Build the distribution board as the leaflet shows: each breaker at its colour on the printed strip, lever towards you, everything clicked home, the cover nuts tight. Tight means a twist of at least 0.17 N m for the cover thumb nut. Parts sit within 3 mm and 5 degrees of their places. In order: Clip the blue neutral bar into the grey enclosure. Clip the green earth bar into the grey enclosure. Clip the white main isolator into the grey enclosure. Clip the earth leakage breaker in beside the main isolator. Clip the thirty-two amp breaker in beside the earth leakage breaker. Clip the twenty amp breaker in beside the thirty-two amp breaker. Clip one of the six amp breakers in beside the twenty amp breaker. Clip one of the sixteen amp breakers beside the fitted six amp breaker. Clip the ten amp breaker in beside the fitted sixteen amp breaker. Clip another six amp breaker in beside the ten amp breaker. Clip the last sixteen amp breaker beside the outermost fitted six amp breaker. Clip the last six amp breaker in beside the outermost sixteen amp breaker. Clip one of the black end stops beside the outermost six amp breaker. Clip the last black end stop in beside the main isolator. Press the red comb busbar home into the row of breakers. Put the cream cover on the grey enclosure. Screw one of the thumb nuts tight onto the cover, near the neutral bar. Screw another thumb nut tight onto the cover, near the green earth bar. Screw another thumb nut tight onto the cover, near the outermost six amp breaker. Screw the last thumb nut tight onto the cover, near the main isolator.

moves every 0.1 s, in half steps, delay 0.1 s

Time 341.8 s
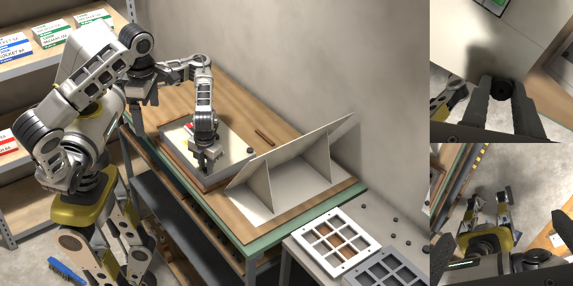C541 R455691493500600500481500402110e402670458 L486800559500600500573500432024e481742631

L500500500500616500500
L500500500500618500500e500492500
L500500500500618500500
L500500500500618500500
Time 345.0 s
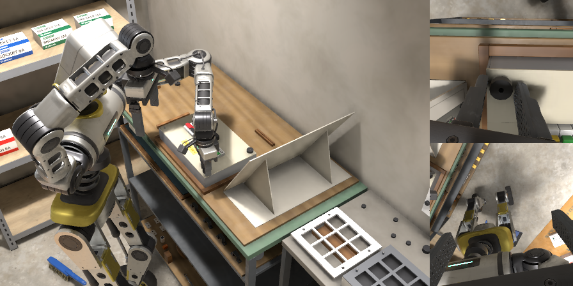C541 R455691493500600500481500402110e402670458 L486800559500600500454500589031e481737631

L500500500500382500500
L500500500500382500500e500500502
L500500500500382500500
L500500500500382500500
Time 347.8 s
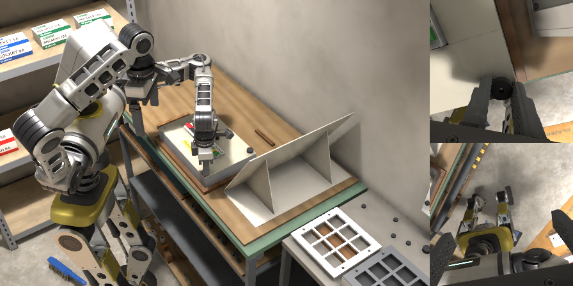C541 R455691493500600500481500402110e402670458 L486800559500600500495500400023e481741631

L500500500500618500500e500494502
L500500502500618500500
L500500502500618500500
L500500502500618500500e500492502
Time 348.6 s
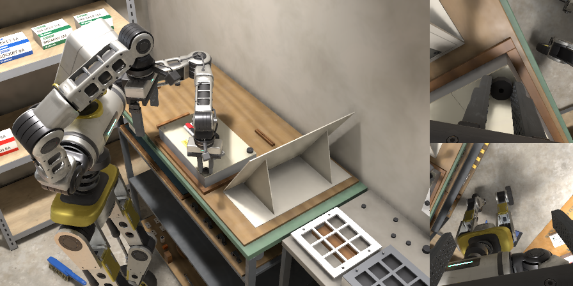C541 R455691493500600500481500402110e402670458 L486800559500600499403500526023e481739631

L500500502500618500500
L500500502500618500500
L500500502502618500500e502490498
L500500502502618500500
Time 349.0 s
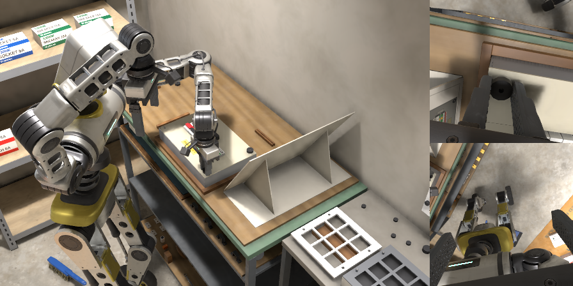C541 R455691493500600500481500402110e402670458 L486800559500600499459500591023e481738631

L500500502500618500500
L500500500500618500500
L500500500500618500500
L500500500500616500500e502490498
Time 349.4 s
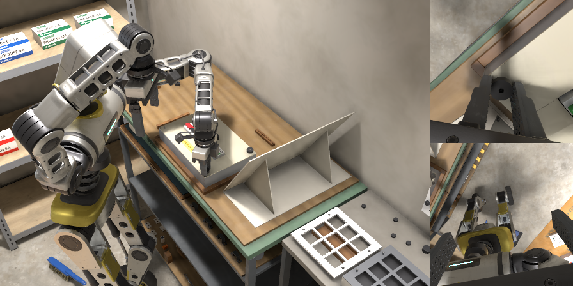C541 R455691493500600500481500402110e402670458 L486800559500600500545500589023e482737631

L500500500500600500500
L500500500500572500510
L500500500500514500508
L500500500500454500500
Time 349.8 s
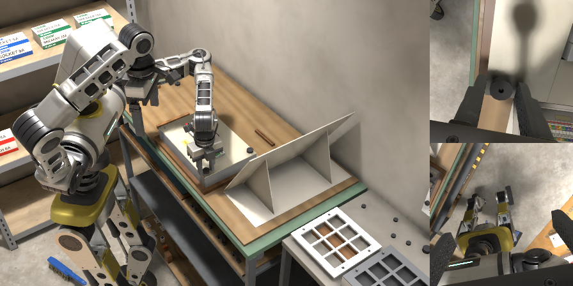C541 R455691493500600500481500402110e402670458 L486800559500600500589500546033e482736631

L500500500500412500500
L500500500500392500500
L500500500500384500500e500498500
L500500500500382500500
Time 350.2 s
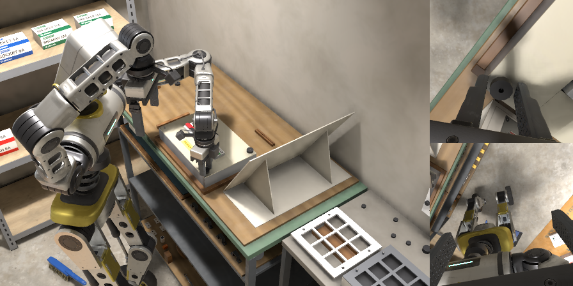C541 R455691493500600500481500402110e402670458 L486800559499600500541500591031e482738631

L500500500500382500500
L500500500500382500500
L500500500500382500500e500500500
L500500500500382500500
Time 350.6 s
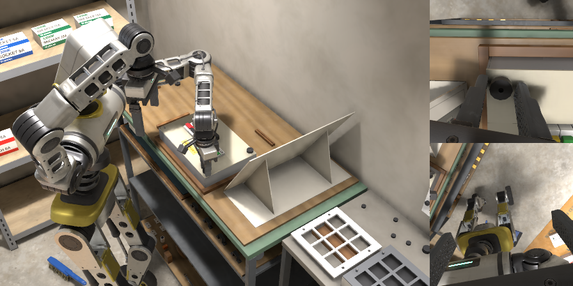C541 R455691493500600500481500402110e402670458 L486800559500600499455500589031e481738631

L500500500500382500500
L500500500500382500500
L502500500500382500500e500504500
L500500500500382500500
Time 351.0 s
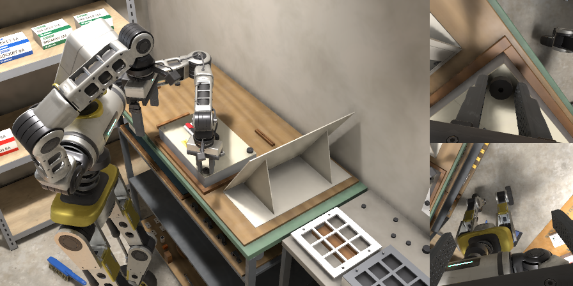C541 R455691493500600500481500402110e402670458 L486800559500600499402500521031e481739631

L500500500500382500500
L500500500500382500500e500502500
L500500500500382500500
L500500500500382500500
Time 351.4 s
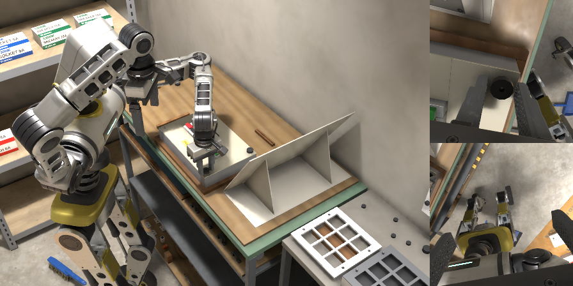C541 R455691493500600500481500402110e402670458 L486800559501600500422501437031e481740631

L500502500500382500500e500504502
L500500500498382500500
L500500500498382500500
L500500500500382500500e500504502
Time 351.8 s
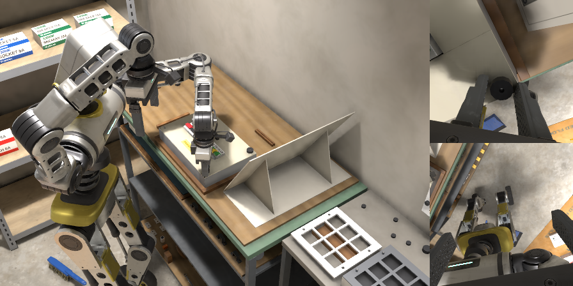C541 R455691493500600500481500402110e402670458 L486800559501600500500500400031e481741631

L500500500500382500500
L500498500500386500500
L500500500500402500500e500502500
L500500500500422500500
